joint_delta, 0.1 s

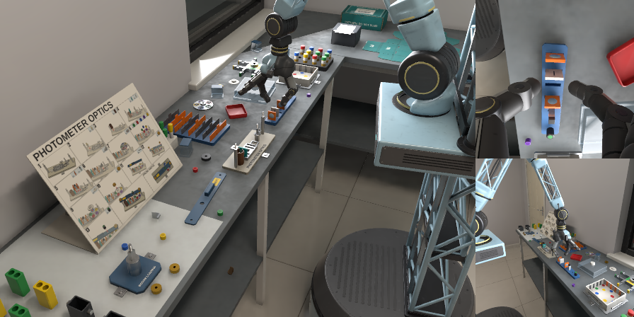R joints 20 26 -4 129 6 23 -19, 519 -199 85, 4 -1 -100, 98 -18 4, 37, tips 0 -32 176, 30 123 159, 0 29 178, -30 125 157. Torso joints 493. Base. Camera 255 1297 888, 22 -79 -58, -97 -25 -1

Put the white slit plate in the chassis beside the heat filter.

R500521503501505478502499t500500500i500502498m500500500r500500500 B500500500
